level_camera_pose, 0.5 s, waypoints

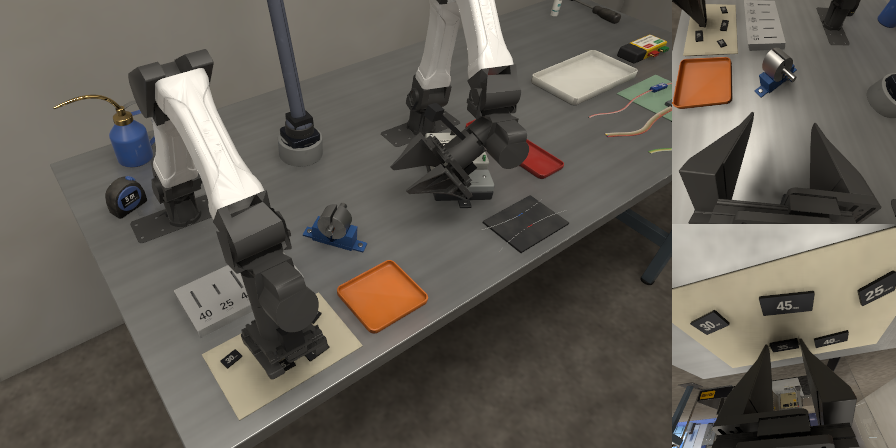R -80 714 428, 19 94 -29, 84 0 55, 40. L 132 626 763, -74 62 -26, -29 6 96, 75. Camera 731, 1 70 71, 100 -1 0
R480679357519594471584500555040 L533656441426562474471506596075

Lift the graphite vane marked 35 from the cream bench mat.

R480679357518594472584500554031
